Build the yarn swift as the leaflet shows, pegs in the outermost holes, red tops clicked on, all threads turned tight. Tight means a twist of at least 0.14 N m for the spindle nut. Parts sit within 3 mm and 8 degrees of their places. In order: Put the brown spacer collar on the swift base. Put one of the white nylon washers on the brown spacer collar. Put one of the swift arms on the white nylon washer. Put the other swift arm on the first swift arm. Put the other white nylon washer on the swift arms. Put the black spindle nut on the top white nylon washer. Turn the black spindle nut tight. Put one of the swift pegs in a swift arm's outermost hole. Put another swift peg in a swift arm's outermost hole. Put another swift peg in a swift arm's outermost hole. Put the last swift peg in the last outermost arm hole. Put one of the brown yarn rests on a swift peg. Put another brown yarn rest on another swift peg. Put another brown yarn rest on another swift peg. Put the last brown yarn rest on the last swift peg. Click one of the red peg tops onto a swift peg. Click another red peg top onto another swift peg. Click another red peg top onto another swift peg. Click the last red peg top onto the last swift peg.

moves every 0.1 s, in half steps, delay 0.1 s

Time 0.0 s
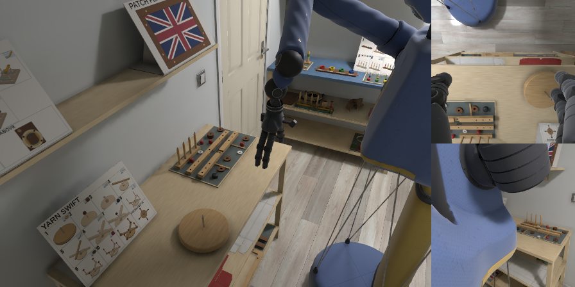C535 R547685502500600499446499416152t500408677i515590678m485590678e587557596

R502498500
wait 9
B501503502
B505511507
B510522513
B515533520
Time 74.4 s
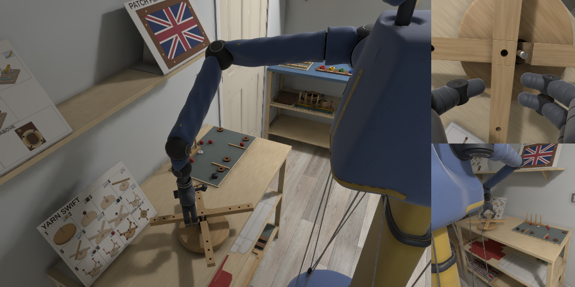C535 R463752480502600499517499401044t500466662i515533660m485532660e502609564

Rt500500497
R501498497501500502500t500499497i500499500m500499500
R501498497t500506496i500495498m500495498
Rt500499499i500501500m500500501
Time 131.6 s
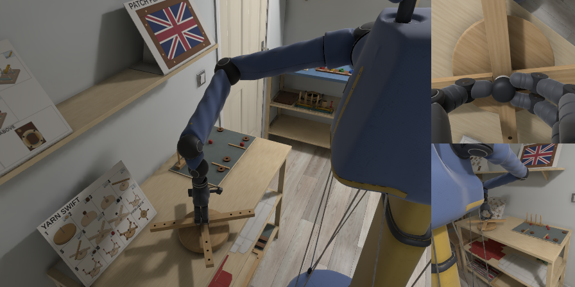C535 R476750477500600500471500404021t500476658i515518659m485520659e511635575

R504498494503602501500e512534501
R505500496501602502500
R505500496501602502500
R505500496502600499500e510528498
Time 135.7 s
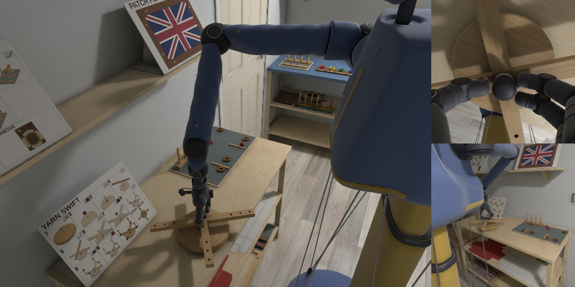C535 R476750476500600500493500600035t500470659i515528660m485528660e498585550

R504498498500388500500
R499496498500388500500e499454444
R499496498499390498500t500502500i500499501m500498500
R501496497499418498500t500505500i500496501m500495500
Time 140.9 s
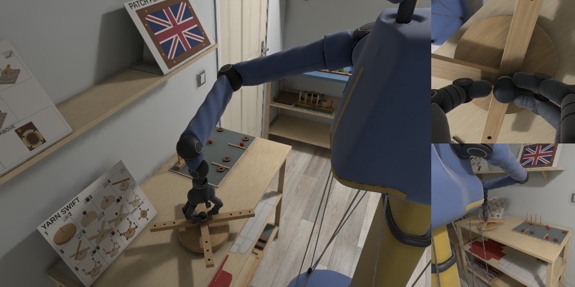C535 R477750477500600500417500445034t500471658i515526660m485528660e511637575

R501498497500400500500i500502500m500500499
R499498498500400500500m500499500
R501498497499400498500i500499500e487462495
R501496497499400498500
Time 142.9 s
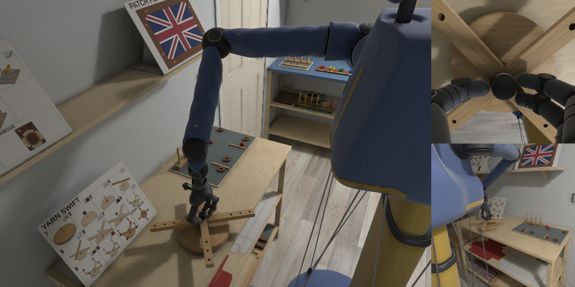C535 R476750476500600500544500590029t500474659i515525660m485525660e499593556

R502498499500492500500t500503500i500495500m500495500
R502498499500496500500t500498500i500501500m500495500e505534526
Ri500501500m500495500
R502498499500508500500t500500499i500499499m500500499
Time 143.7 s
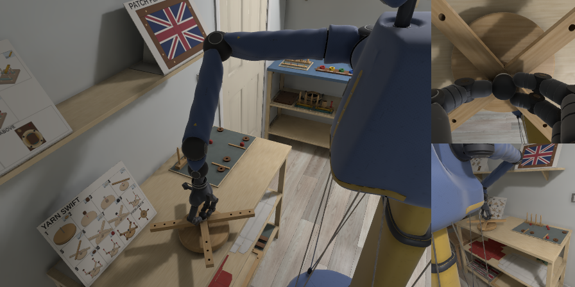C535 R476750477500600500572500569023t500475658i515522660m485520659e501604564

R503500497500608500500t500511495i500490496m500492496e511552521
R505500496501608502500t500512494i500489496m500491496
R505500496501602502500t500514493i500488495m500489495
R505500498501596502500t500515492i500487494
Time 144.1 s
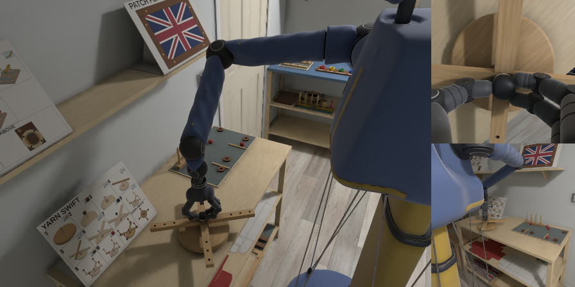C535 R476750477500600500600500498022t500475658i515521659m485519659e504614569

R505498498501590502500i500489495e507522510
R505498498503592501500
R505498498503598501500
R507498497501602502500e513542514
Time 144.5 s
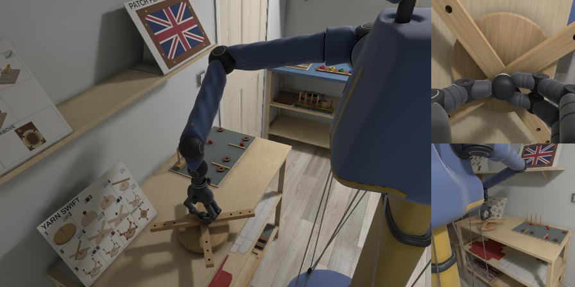C535 R476750477500600500577500437022t500475658i515520660m485519659e506620571

R507500497501604502500e512542508
R507500497503590501500e511538504
R509498496502552499500e506526499
R509500496502520499500e501510497
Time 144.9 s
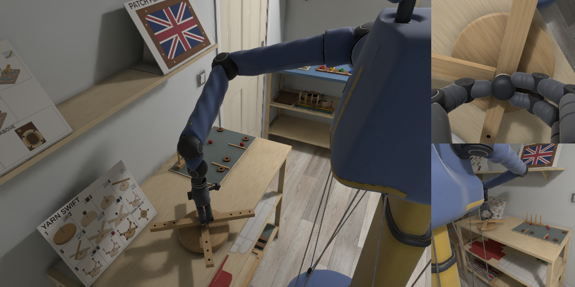C535 R476750477500600499519499402022t500475658i515520660m485519659e508627573

hold
hold
R509498496503518501500e493484488
R509498496503538501500e493482488
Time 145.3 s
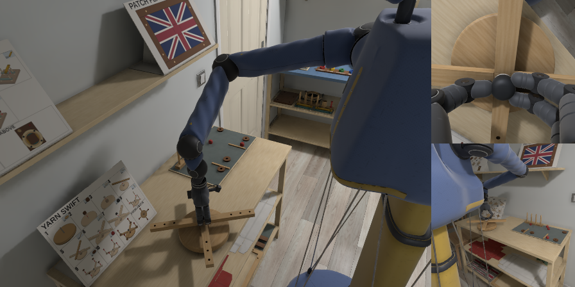C535 R476750477500600499512499401022t500475658i515520660m485519659e507626573

R509500496502548499500e498496495
R509498496502550499500e501508497
R509498496502550499500e495490493
R508498494502550499500e493486490
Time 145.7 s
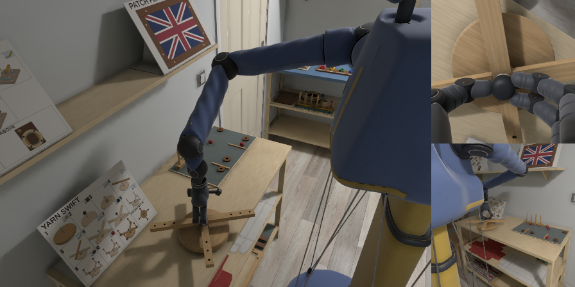C535 R476750477500600499477499403022t500475658i515520660m485520659e507624573

R508498494502548499500e498498496
R508498494503548501500
R508498494503550501500e503514497
R508498494502546499500e494486492
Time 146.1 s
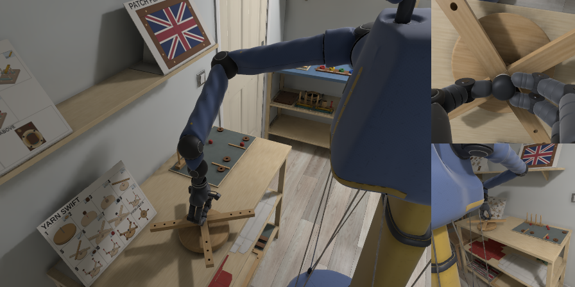C535 R476750477499600500445499417022t500475658i515520660m485520659e507625573

R507498495502530499500e493482488
Re494486492
hold
R506498493500502500500
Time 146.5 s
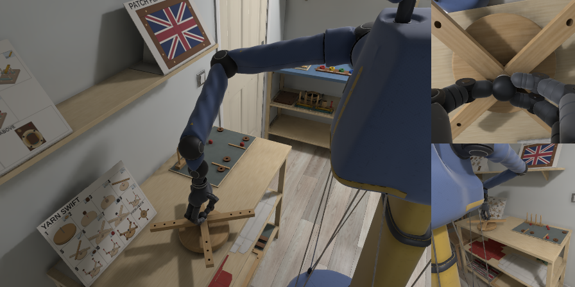C535 R476750477500600500434500425021t500476658i515520659m485520659e506622572

hold
R506498493500504500500
R506498493502516499500
R506498493502532499500
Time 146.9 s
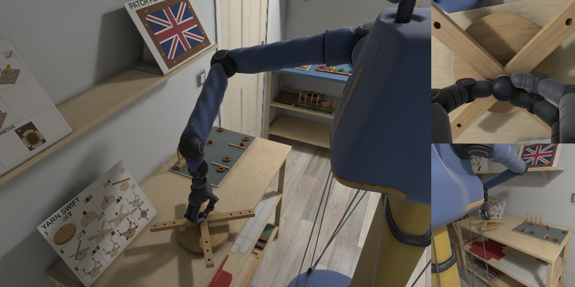C535 R476750477500600500431500428021t500476658i515520659m485520659e506622572

R506498493500540500500
R505498496501544502500
R505498496503544501500
R503498497503544501500e497494493
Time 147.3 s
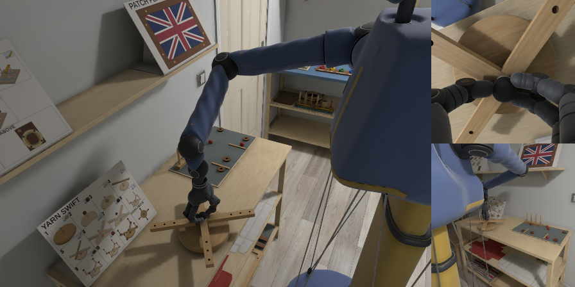C535 R477750477500600500413500451021t500477658i515518659m485522660e507626573

R501498497500544500500i500491495m500485494e492476491
R502498499500540500500
R501496502500526500500
R502496504500512500500t500513493i500495496
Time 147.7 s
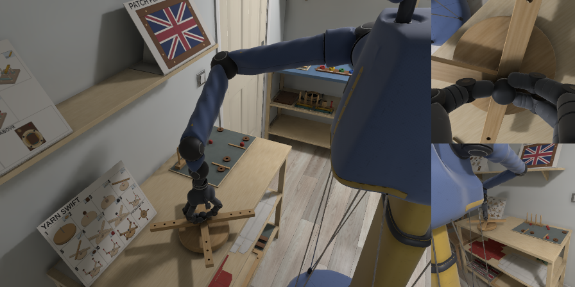C535 R477750476500600500404500472020t500477658i515515658m485524659e506624571

hold
hold
Rt500510495i500497497m500487496
Rt500503498i500499499m500495499
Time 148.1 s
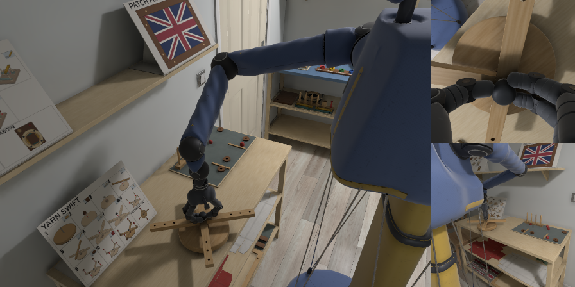C535 R477750476499600500403499474020t500477658i515515658m485524660e506624571

Rt500499500i500501500m500500501
Rt500498500i500502500m500501500
Rt500497500i500504500m500502500
Rt500496500i500505499m500503499
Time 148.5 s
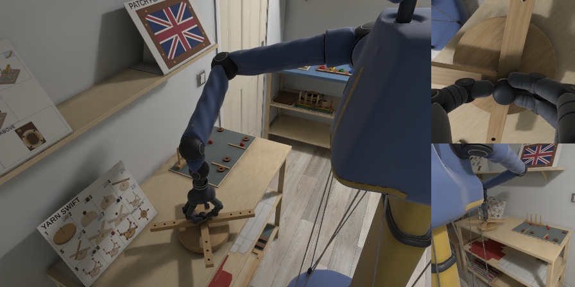C535 R477750476500600500403500475026t500474658i515518659m485527660e507624572

Rt500493500i500512500m500505499
Rt500496500i500512500
Ri500512501m500501500
Rt500500501i500503501m500498501
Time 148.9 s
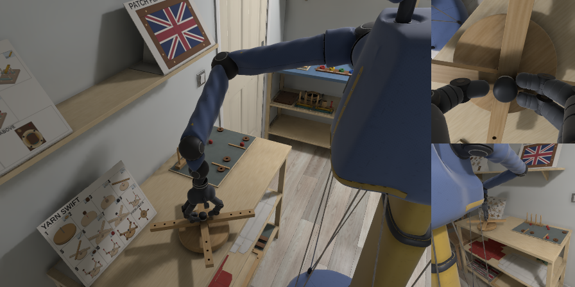C535 R477750477500600500403500475039t500469658i515531659m485531660e507624572

Ri500499501
Rm500498500
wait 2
R501478497
R501458502t500504500i500496500m500496500
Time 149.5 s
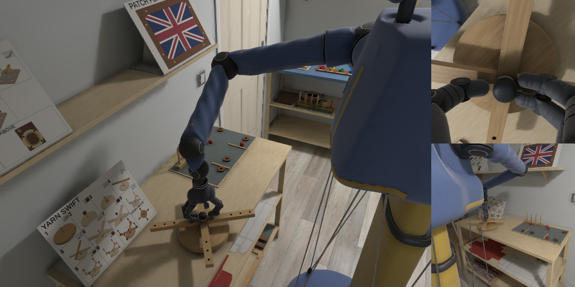C535 R477749477500600500403500475037t500470659i515529660m485528660e507623572

R495448518i500495500m500495500e498462520
R488452538t500504500i500495500
R475470572t500500499i500499500m500499500
R466494602t500503498i500497499m500497499
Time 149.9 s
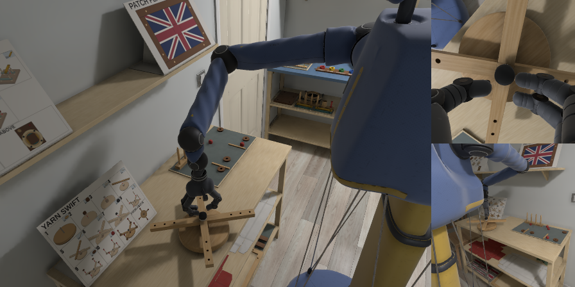C535 R474740485499600500403499475028t500473659i515524660m485524660e508616580

R461510615t500499500i500499500m500499500e532492578
R459512616t500503499i500496499m500496499e532490573
R459512616t500501501i500500501m500501501e531492567
R462514613e532496563
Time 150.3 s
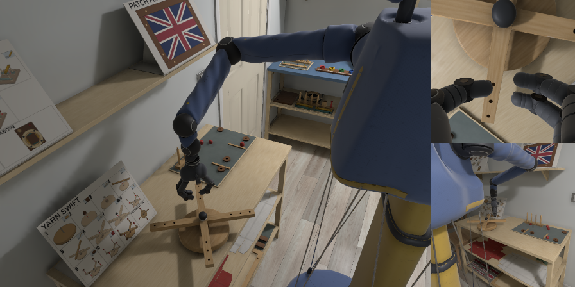C535 R465743510500600500403500475024t500475658i515522660m485522659e515614596

R461514615500500500500m500502501e532498558
R464516612i500501500e532500554
R461518615e529502546
R461520615e530506544
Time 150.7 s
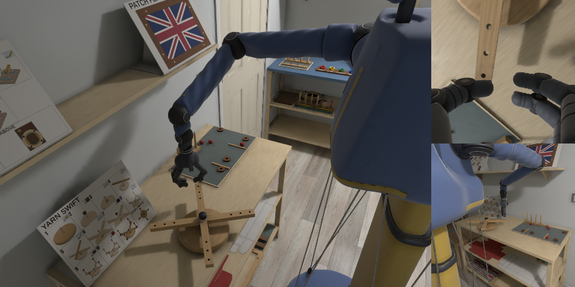C535 R457747534500600500403500475026t500475659i515523660m485523660e521613607

R462520613e528506538
R463522614e522506530
R461524615e516508521
R462526608e516512517
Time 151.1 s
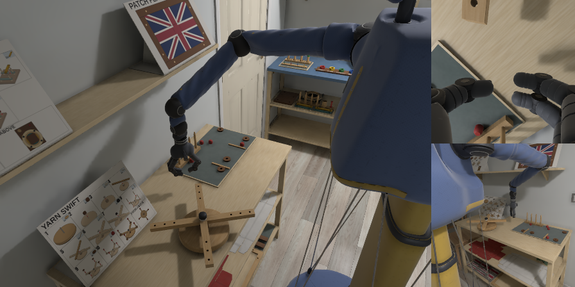C535 R450751556501600500403501475026t500475659i515523660m485523660e526614614

R467526595e514516511
R475524578e506516504
R483520551
R489516531
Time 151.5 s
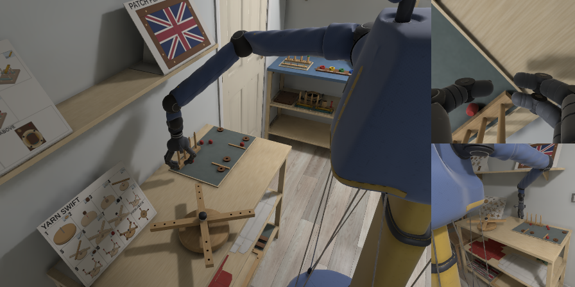C535 R443757575501600500403501475026t500475659i515523660m485523660e528616616

R495508509
R500502500
hold
hold
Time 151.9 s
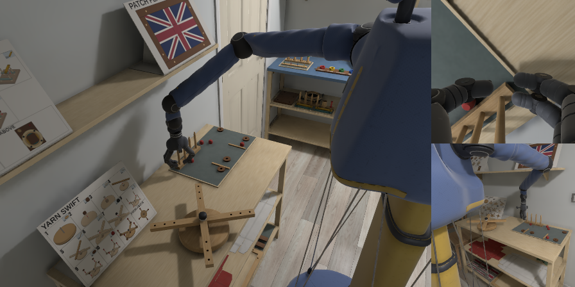C535 R442759578500600500403500475026t500475659i515523660m485523660e528617616

R499500512
R495504528
R492506541
R490504542
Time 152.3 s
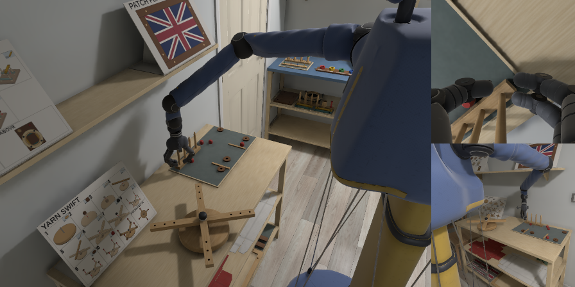C535 R441760582500600500403500475026t500475659i515523660m485523660e529618616

R492504536
R493502529
R495500519
R497498512
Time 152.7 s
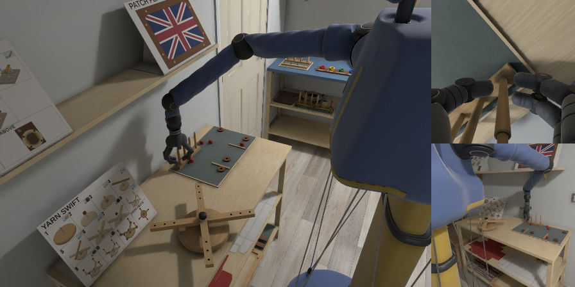C535 R439762590500600500403500475026t500475659i515523660m485523660e529619616

R501498506
Rt500504500i500496500m500496500
R500496500t500505500i500495500m500495500
Rt500505500i500495500m500495500
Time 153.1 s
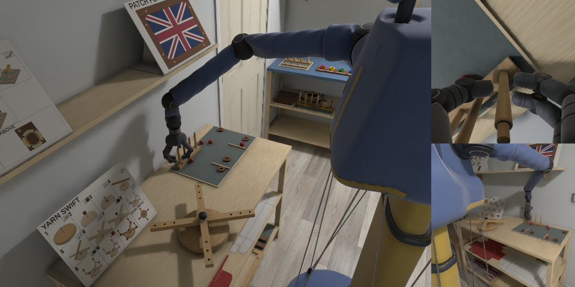C535 R439762591500600500403500475023t500477659i515522660m485522660e529619617

Rt500504500i500495500m500495500
Rt500503500i500495500m500495500
Rt500503500i500495500m500495500
Rt500503500i500495500m500495500
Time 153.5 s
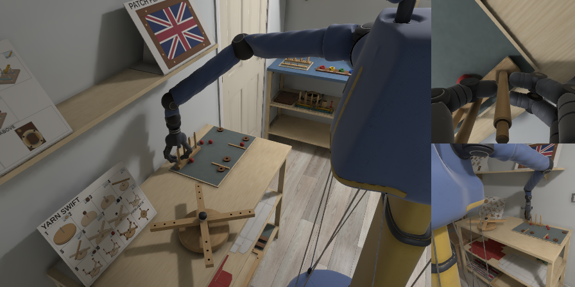C535 R439762591500600500403500475011t500482659i515515660m485515660e529619616

Rt500504500i500495500m500495500
Rt500504500i500495500m500495500
Rt500499500i500500499m500495500
Rt500500499i500498499m500500499
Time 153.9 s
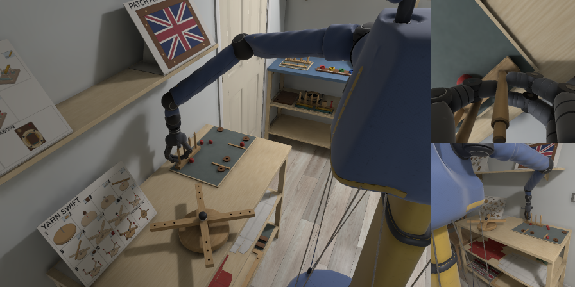C535 R439762591500600500403500475005t500485659i515513661m485510660e529619616

Rt500502498i500497498m500500499
hold
Rm500499500
Rt500503499
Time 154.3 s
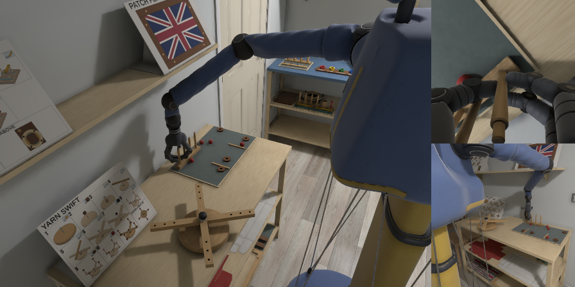C535 R439762591500600500403500475004t500484659i515512660m485510659e529619616

hold
Ri500496499
hold
R502488499e495494493
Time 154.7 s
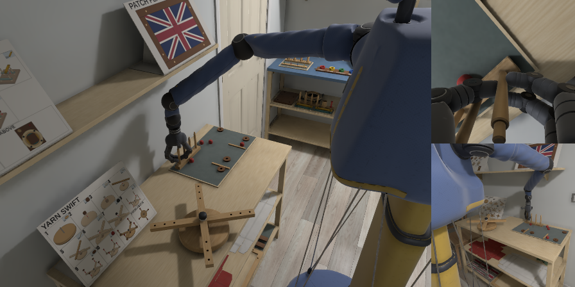C535 R439762591500600500403500475004t500485659i515513661m485509660e529619616

R503476497
R502468495
R506468484500498500500
R511476460500490500500
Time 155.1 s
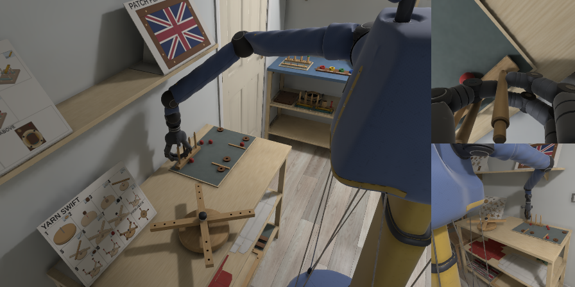C535 R439758591500600500403500475004t500485659i515512661m485509660e530615618

R517486429500482500500
R523490398499476498500e480492474
R526486380499470498500
R528482370500464500500
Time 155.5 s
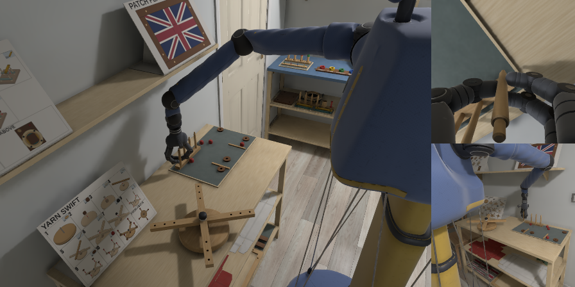C535 R442755575500600500408500462004t500485659i515512661m485509660e527612615

R529482372500464500500e469490459
R529476372500462500500e463486451
R528472374499462498500e461486445
R527472372499462498500e465486445
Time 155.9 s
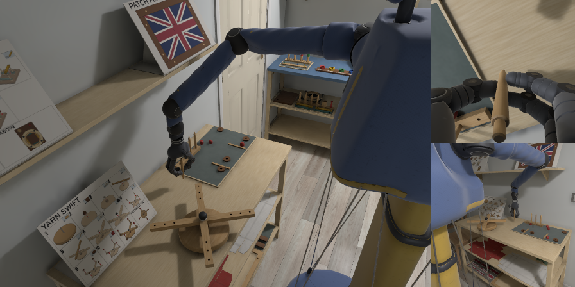C535 R448751548499600500421500438004t500485659i515512661m485509660e520609606

R527474372499460498500e462488438
R526470371500460500500e463484435
R528470374500460500500e460484428
R529472372499460498500e463486425
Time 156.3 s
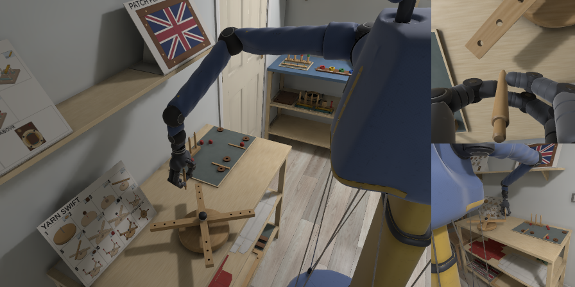C535 R453746522499600500442500419004t500485659i515512661m485509660e512605593

R529472372499460498500e462488418
R528472374499460498500e466486417
R530476373499458498500e469486415
R532478373500458500500e472488412
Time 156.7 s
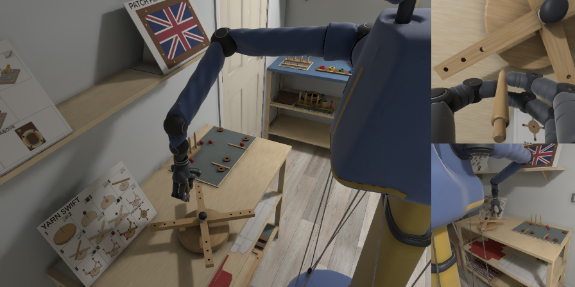C535 R460740493500600500472500404004t500485659i515512661m485509660e504601576

R535482371500458500500e474492405
R537486375500460500500e475492404
R541490373500458500500e480496400
R543494374500458500500e485498400
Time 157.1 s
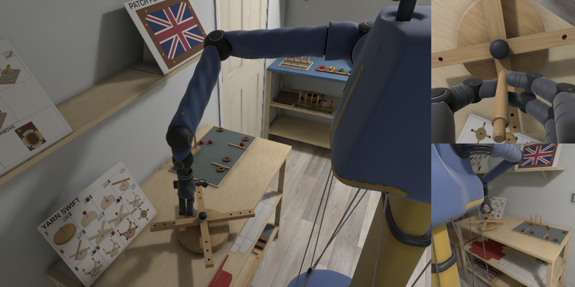C535 R467738466500600500502500400004t500485659i515512661m485509660e499599555

R543492374498458501500e486494393
R548504376500458500500
R547498377498458501500
R543502394500464500500
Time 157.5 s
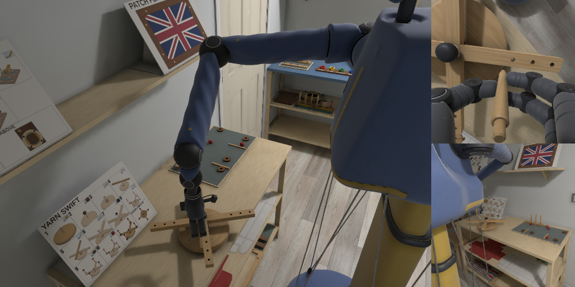C535 R476737440500600500532500405004t500485659i515512661m485509660e497598533

R535502415500470500500
R524502439498478501500
R516502462498486501500
R510500483
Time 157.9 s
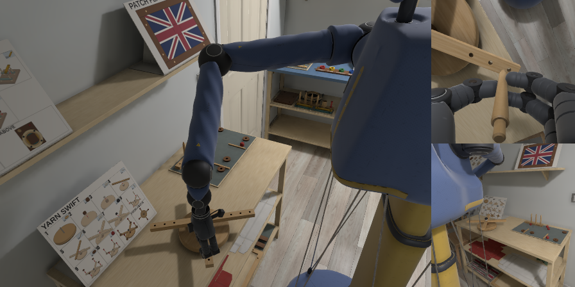C535 R481738427500600500548500412004t500485659i515512661m485509660e497599520

hold
hold
hold
hold
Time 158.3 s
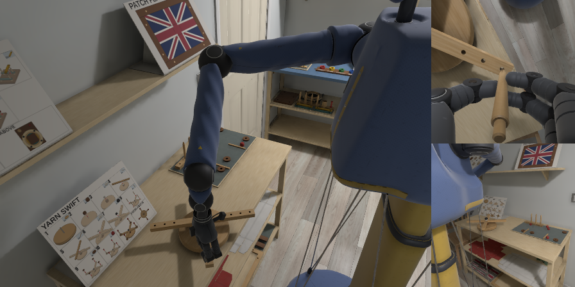C535 R482738426500600500548500412004t500485659i515512661m485509660e497599519

hold
hold
R503498501t500502499i500496497
hold
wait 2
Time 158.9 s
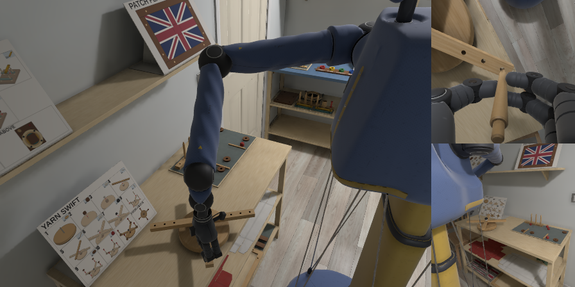C535 R482739426500600500548500412004t500485659i515512660m485509660e497600520

R502504504503500497500
R500510504505500496500e502522495
R499508503505500496500e503534501
R503504501e502528505
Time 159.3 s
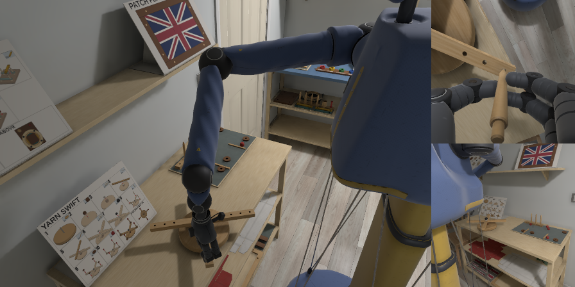C535 R481740427503600502548501412004t500485659i515512660m485509660e497603519

R503504501e502520504
R502504499e501512497
Re501506497
hold
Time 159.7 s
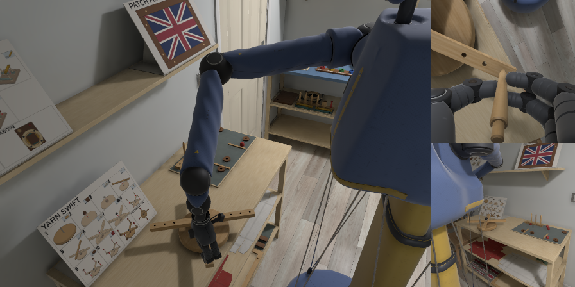C535 R481741427503600502548501412004t500485659i515512660m485509660e498605519

R502500499
hold
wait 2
R502500499
R501504497
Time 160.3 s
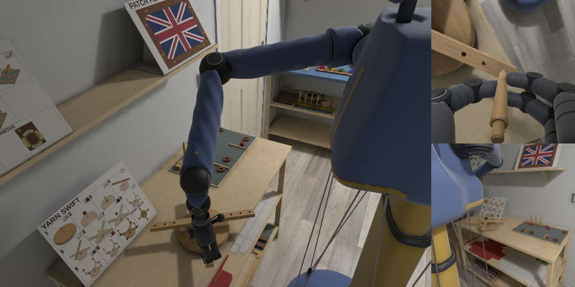C535 R481741427502600502548501412004t500485659i515512660m485509660e498606519

R501506497
R499508498
R500510500
R503514501
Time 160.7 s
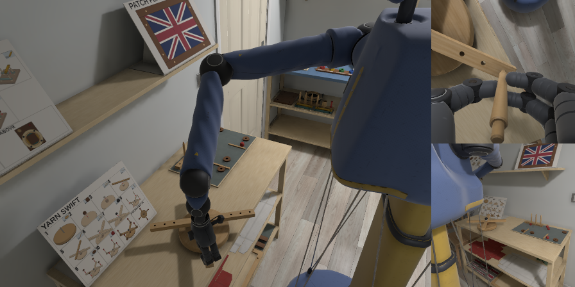C535 R481743426503600502548501412004t500485659i515512660m485509660e498607518

R504514500
R503512501
R502508499
R504506498e502522505
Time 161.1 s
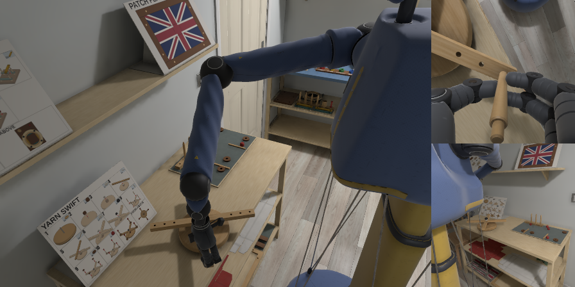C535 R481746427503600503548501412004t500485659i515512660m485509660e498609518

Re502522510
R503500501
hold
hold
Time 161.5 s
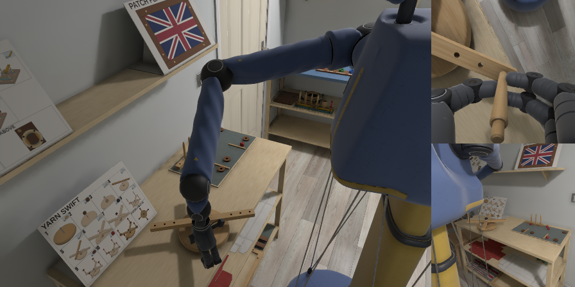C535 R481747426502600502548501412004t500485659i515512660m485509660e498612519

Ri500497499
Rt500501500i500499500
Rt500499500i500501500m500501500
Rt500497500i500502500m500503500
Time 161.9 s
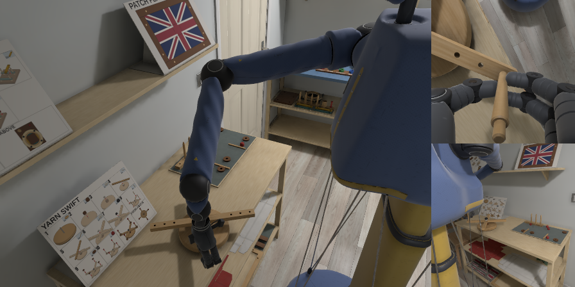C535 R481747426502600502548501412005t500484659i515513661m485509660e498612519

Rt500496500i500503500m500504500
Rt500495500i500504500m500505500
Rt500493499i500508499m500511500
hold
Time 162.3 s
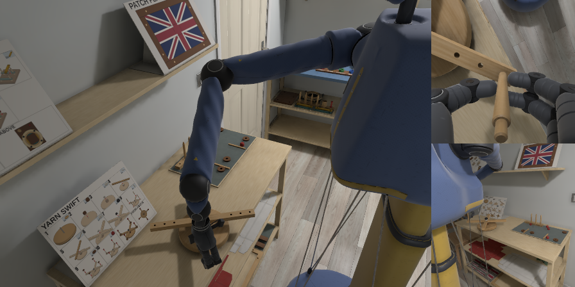C535 R481747426502600502548501412015t500479659i515517661m485515660e498612519

Rt500497500
hold
hold
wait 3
R503478501
